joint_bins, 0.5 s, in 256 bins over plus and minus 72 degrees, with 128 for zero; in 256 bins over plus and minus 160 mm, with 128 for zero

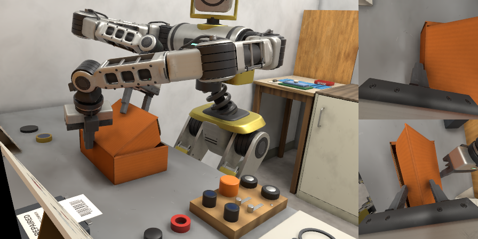R joints 99 23 -100 132 -119 78 27, 353 -3 133, 45 21 -87, 89 -10 44, 56. L joints 89 14 -102 70 -68 68 -56, 488 -17 66, -14 -33 -94, -95 30 4, 0. Torso joints 331. Base. Camera 850 695 391, -67 -68 -30, -73 69 5

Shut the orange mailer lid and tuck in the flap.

124 115 111 137 93 144 150 112 128 128 128 128 128 128 128 0 127 128 128 128
